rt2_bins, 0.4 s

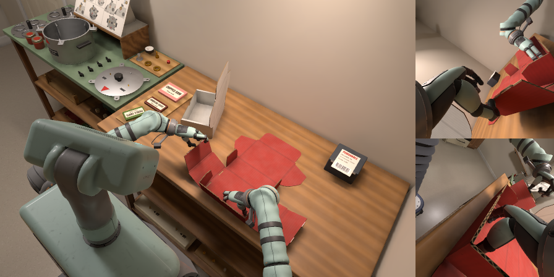R 444 -42 14, 14 2 -99, -5 100 1, 77, tips 14 -6 104, 17 83 105, 3 84 105. L 511 187 128, 40 -47 -78, -33 73 -60, 26, tips 16 -13 90, 13 -66 91, 5 -37 62. Base. Camera -64 -301 1005, 52 42 -75, 65 -76 4

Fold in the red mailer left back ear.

0 128 128 128 128 128 128 14 128 128 128 128 128 128 128 128 128 128 146 132 128 128 128 175 127 129 128 128 128 128 128 128 128 128 128 128
